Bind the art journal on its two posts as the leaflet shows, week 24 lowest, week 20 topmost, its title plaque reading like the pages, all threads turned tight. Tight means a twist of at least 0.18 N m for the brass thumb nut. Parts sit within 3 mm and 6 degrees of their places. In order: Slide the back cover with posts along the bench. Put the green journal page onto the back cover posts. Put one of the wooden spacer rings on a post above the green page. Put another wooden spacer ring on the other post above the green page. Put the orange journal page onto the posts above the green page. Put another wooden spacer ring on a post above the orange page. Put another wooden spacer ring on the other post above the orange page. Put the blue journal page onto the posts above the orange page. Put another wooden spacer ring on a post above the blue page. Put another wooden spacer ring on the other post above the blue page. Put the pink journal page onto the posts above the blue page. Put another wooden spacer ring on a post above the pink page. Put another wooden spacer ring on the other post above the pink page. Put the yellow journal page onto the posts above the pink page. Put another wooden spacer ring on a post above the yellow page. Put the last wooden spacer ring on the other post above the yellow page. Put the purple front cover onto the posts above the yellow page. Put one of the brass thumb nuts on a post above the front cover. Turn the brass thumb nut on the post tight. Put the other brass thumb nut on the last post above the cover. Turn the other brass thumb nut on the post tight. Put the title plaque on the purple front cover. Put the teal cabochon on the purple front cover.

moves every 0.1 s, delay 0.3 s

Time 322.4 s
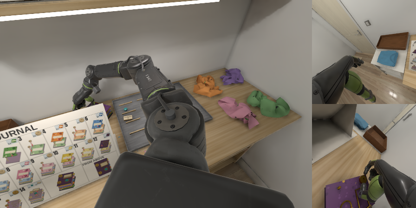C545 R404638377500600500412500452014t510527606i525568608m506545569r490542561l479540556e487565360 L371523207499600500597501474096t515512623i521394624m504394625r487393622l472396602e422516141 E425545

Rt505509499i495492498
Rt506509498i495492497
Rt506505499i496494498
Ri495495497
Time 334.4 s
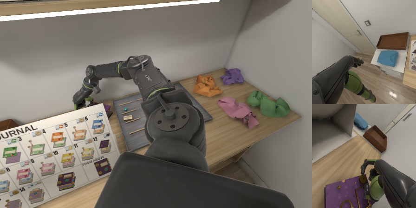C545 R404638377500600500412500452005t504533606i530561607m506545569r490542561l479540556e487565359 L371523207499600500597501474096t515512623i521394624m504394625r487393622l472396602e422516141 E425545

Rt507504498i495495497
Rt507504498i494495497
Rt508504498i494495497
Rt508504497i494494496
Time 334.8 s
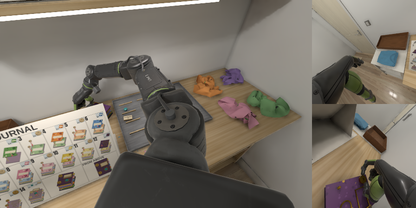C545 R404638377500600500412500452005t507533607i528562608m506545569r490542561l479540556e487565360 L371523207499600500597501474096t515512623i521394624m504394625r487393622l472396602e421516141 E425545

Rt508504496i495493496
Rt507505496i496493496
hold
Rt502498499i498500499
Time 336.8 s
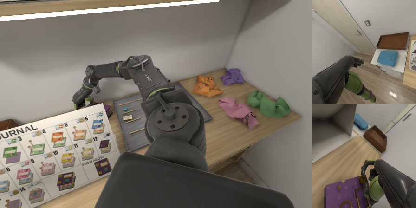C545 R404637377500600500412500452006t507533607i527562609m506545569r490542561l479540556e487565360 L371523207499600500597501474096t515512623i521394624m504394625r487393622l472396602e421516141 E425545

Rt507505496i495493496
Rt506505496
Rt502498499i497499499
Rt502498499i499502499
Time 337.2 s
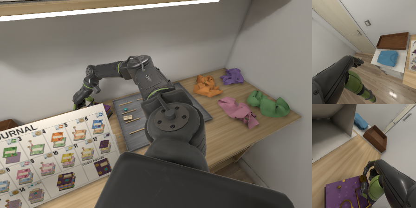C545 R404638377500600500412500452009t514531607i520565609m506545569r490542561l479540556e487565359 L371523207499600500597501474096t515512623i521394624m504394625r487393622l472396602e421516141 E425545

Rt501497499i499504499
Rt499497500i502504500
Rt494499500i507502500
Rt489501500i511498500
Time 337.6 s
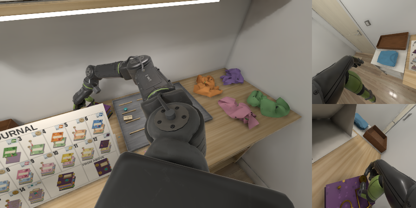C545 R404638377500600500412500452013t517528606i518566607m506545569r490542561l479540556e487565359 L371523207500600500597500474096t515512623i521394624m504394625r487393622l472396602e422516141 E425545

Rt487503500i511495500
Rt492504500i507494500
Rt498506499i501493499
Rt504509499i496492498
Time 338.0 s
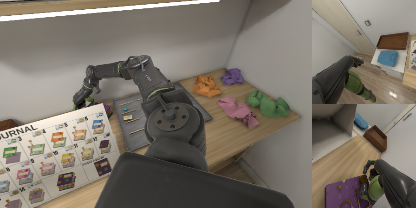C545 R404638377500600500412500452013t507528606i528566608m506545569r490542561l479540556e487565359 L371523207499600500597501474096t515512623i521394624m504394625r487393622l472396602e422516141 E425545

Rt506509498i495492497
Rt506505499i496494498
Ri496494497
Rt507504498i494495497
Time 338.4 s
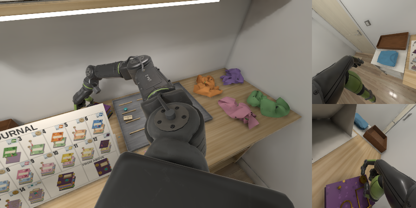C545 R404638377500600500412500452004t504534606i529561608m506545569r490542561l479540556e487565360 L371523207499600500597501474096t515512623i521394624m504394625r487393622l472396602e421516141 E425545

Rt508504498
Rt509504497i494495496
Rt509504497i494494496
Rt508504496i494493496
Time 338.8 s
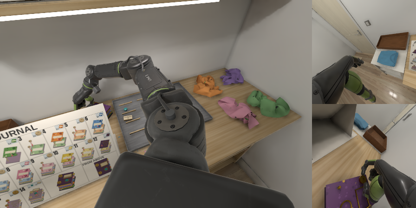C545 R404638377500600500412500452007t507533607i526563609m506545569r490542561l479540556e487565360 L371523207499600500597501474096t515512623i521394624m504394625r487393622l472396602e421516141 E425545

Rt507505496
hold
Rt502498499i499500499
Rt500497499i499504499
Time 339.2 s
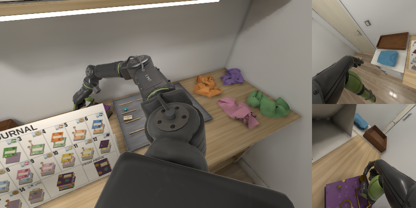C545 R404638377500600500412500452010t516531607i519565609m506545569r490542561l479540556e487565359 L371523207499600500597501474096t515512623i521394624m504394625r487393622l472396602e421516141 E425545

Rt499497500i500504500
Rt495498500i504503500
Rt490500500i509499500
Rt487502500i512496500
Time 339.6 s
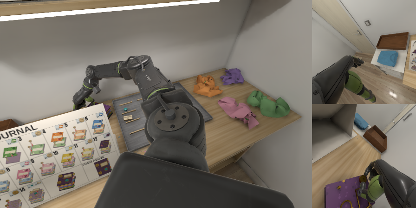C545 R404638377500600500412500452014t517528606i518568608m506545569r490542561l479540556e487565359 L371523207499600500597501474096t515512623i521394624m504394625r487393622l472396602e422516141 E425545

Rt490504500i509495500
Rt496505500i504494500
Rt503508499i498493498
Rt506509498i495491497
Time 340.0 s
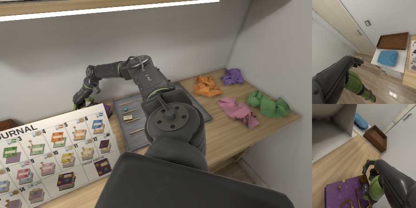C545 R404638377500600500412500452012t504529606i530565608m506545569r490542561l479540556e487565359 L371523207499600500597501474096t515512623i521394624m504394625r487393622l472396602e422516141 E425545

Rt506506499
Rt506505499i496494498
Rt507504498i495495497
Rt507504498i494495497
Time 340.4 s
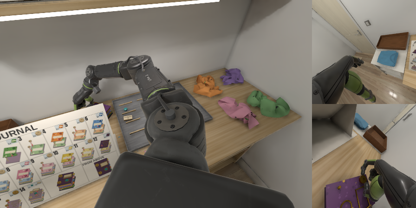C545 R404638377500600500412500452004t505534607i529561608m506545569r490542561l479540556e487565360 L371523207499600500597501474096t515512623i521394624m504394625r487393622l472396602e422516141 E425545

Rt508504497i494495496
Rt509504497i494494496
Rt509504496i495493496
Rt508505496i495493496
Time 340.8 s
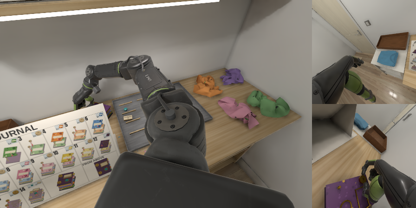C545 R404638377500600500412500452007t508532607i525564609m506545569r490542561l479540556e487565360 L371523207499600500597501474096t515512623i521394624m504394625r487393622l472396602e421516141 E425545

hold
Rt502498499i498500499
Rt501497499i499503499
Rt501497499i500504499
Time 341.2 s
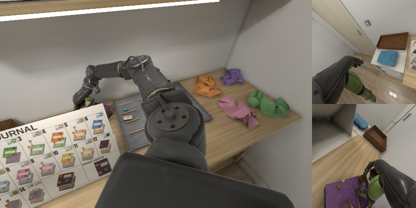C545 R404638377500600500412500452010t516530607i518565608m506545569r490542561l479540556e487565359 L371523207500600500597500474096t515512623i521394624m504394625r487393622l472396602e422516141 E425545

Rt497498500i502504500
Rt492499500i507501500
Rt488501500i512497500
Rt488503500i511495500
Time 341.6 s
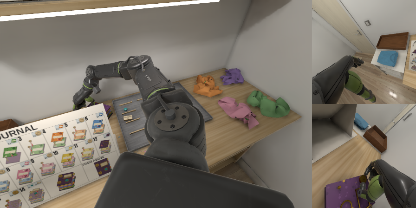C545 R404638377500600500412500452015t517527606i518568607m506545569r490542561l479540556e487565359 L371523207499600500597501474096t515512623i521394624m504394625r487393622l472396602e422516141 E425545

Rt493505500i506494500
Rt500507499i500493499
Rt505509499i496491498
Rt506508499i495492498
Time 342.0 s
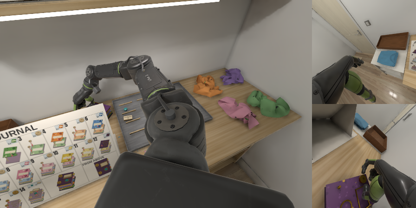C545 R404638377500600500412500452010t503529606i531564608m506545569r490542561l479540556e487565359 L371523207499600500597501474096t515512623i521394624m504394625r487393622l472396602e422516141 E425545

Rt506505499
Ri495495497
Rt507504498i494495497
R501500499t508504497i494495496
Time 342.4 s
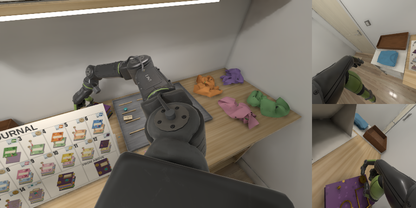C545 R404638377500600500412500452004t505534607i529561609m506545569r490542561l479540556e487565360 L371523207499600500597501474096t515512623i521394624m504394625r487393622l472396602e421516141 E425545

Rt509504497i494495496
Rt509504497i495494496
Rt508504497i495493496
Rt506505496i496492496
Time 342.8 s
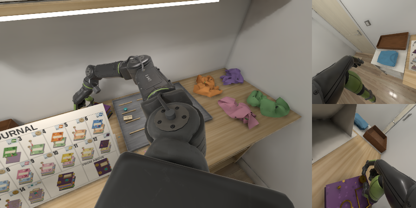C545 R404637377500600500412500452008t510532607i525565609m506545569r490542561l479540556e487565360 L371523207499600500597501474096t515512623i521394624m504394625r487393622l472396602e421516141 E425545

Rt505506496
Rt501498499i499501499
Rt501497499i500504499
Rt499497500i502504500
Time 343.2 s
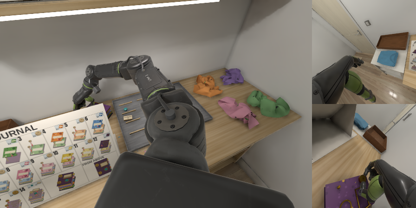C545 R404638377500600500412500452010t517530607i518565608m506545569r490542561l479540556e487565359 L371523207500600500597500474096t515512623i521394624m504394625r487393622l472396602e422516141 E425545

Rt494498500i505503500
Rt489500500i510499500
Rt487503500i512496500
Rt491504500i508495500
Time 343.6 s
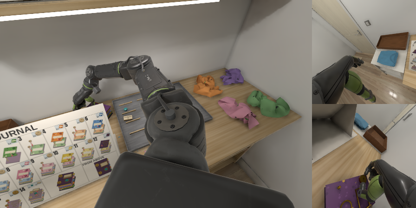C545 R404638377500600500412500452015t516527606i520568608m506545569r490542561l479540556e487565359 L371523207499600500597501474096t515512623i521394624m504394625r487393622l472396602e422516141 E425545

Rt497506500i502493500
Rt503508499i496492498
Rt506509498i495491497
Rt506505499
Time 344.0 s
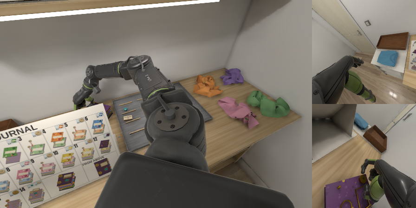C545 R404638377500600500412500452008t503531606i531563608m506545569r490542561l479540556e487565359 L371523207499600500597501474096t515512623i521394624m504394625r487393622l472396602e422516141 E425545

Ri496494498
Rt507504498i495495497
Rt508504498i494495497
Rt509504497i494495496
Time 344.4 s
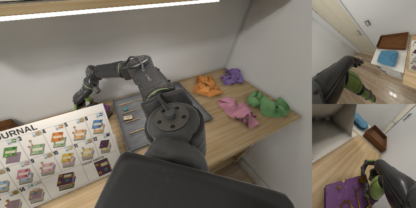C545 R404638377500600500412500452004t505534607i529561608m506545569r490542561l479540556e487565359 L371523207499600500597501474096t515512623i521394624m504394625r487393622l472396602e422516141 E425545

Rt509504497i494495496
Rt509504496i494494496
Rt508505496i495493496
hold
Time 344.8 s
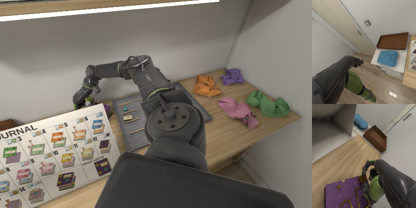C545 R404638377500600500412500452008t511532608i524565609m506545569r490542561l479540556e487565359 L371523207499600500597501474096t515512623i521394624m504394625r487393622l472396602e421516141 E425545

Rt501498499i498500499
Rt501497499i500503500
Rt500496499i500504500
Rt497497500i504504500
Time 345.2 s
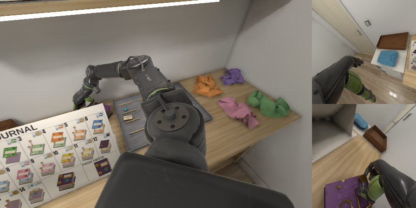C545 R404638377500600500412500452010t517530607i518565608m506545569r490542561l479540556e487565359 L371523207500600500597500474096t515512623i521394624m504394625r487393622l472396602e422516141 E425545

Rt491500500i508500500
Rt488502500i512497500
Rt488504500i510495500
Rt494505500i504494499
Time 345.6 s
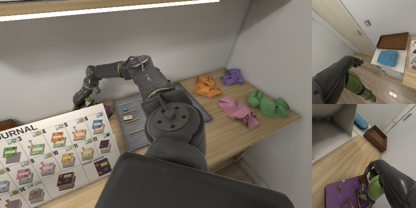C545 R404638377500600500412500452015t514526606i521569608m506545569r490542561l479540556e487565359 L371523207499600500597501474096t515512623i521394624m504394625r487393622l472396602e422516141 E425545

Rt501507500i499492499
Rt505509499i495491498
Rt507507499
hold
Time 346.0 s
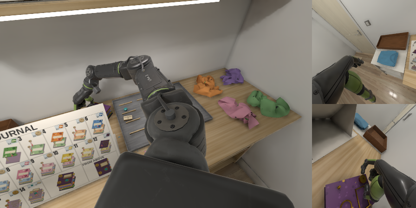C545 R404638377500600500412500452007t503532606i530562607m506545569r490542561l479540556e487565359 L371523207499600500597501474096t515512623i521394624m504394625r487393622l472396602e422516141 E425545

Rt507504498i496495497
R501500499t507504497i494495496
Rt508504497i494495496
Rt508504497i494495496
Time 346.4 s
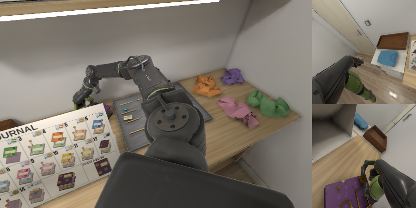C545 R404638377500600500412500452005t506534607i529561609m506545569r490542561l479540556e487565360 L371523207499600500597501474096t515512623i521394624m504394625r487393622l472396602e421516141 E425545

Rt508504497i494494496
Rt508504496i495493496
Ri496492496
Rt503498499i498499499
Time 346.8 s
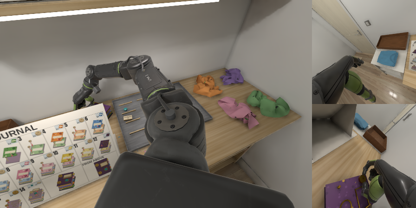C545 R404638377500600500412500452008t512532608i522565609m506545569r490542561l479540556e487565360 L371523207499600500597501474096t515512623i521394624m504394625r487393622l472396602e421516141 E425545

Rt501498499i499502499
Rt500497499i500504500
Rt498497500i502504500
Rt494499500i507502500
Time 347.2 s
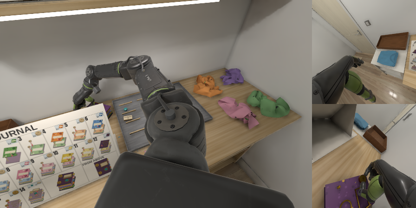C545 R404638377500600500412500452011t517529607i518565607m506545569r490542561l479540556e487565359 L371523207500600500597500474096t515512623i521394624m504394625r487393622l472396602e422516141 E425545

Rt489501500i511498500
Rt488503500i512495500
Rt492504500i507494500
Rt499506500i501493499
